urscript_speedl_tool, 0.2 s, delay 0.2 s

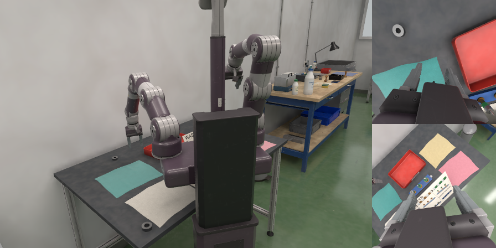R 211 293 1360, -11 84 53, 98 1 20, 94. L -334 646 1439, -3 99 14, 96 -1 29, 59. Base. Camera 761, -1 34 94, 100 4 0

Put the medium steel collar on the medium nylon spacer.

speedl(in_tool([0.000, 0.000, 0.000, 0.00, 0.00, 0.00]), a=5) # right
rq_move(0) # right
speedl(in_tool([0.112, -0.152, 0.044, 0.10, 0.09, -0.46]), a=5) # left
rq_move(95) # left
set_base([0.000, 0.000, 0.00])
